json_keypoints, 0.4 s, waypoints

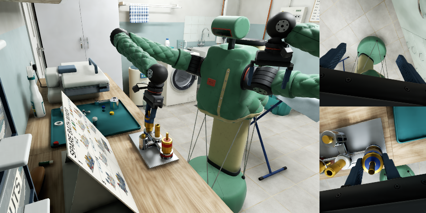R 695 -6 956, 18 -6 -98, -29 -96 0, 41. L 416 361 1157, -1 0 -100, 50 -86 0, 110. Base. Camera 1226 622 1384, -63 -66 -41, -73 68 2
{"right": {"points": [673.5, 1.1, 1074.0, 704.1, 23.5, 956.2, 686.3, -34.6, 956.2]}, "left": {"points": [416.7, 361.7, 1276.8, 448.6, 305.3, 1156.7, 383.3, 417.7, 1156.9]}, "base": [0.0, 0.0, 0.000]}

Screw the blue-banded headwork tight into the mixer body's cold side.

{"right": {"points": [673.9, 1.2, 1067.8, 698.8, 4.7, 949.9, 692.5, -15.5, 949.9]}, "left": {"points": [416.6, 361.4, 1276.8, 448.5, 305.2, 1156.6, 383.1, 417.6, 1157.1]}}
